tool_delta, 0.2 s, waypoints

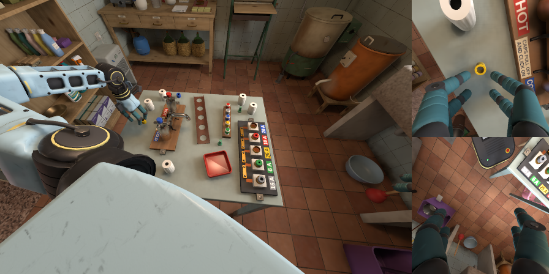R 456 293 21, 0 100 0, -54 0 84, 112, tips 19 -66 131, 19 66 131, -19 66 131, -19 -66 131. L -322 496 427, 0 100 0, 91 0 -42, 33, tips 19 24 131, 19 -24 131, -19 -24 131, -19 24 131. Base. Head 35 57. Camera 548, 0 84 54, 100 0 0

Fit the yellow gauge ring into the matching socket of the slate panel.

R500500500500500500500 L500500507500500500501i500500500m500500499r500500500 B500500500
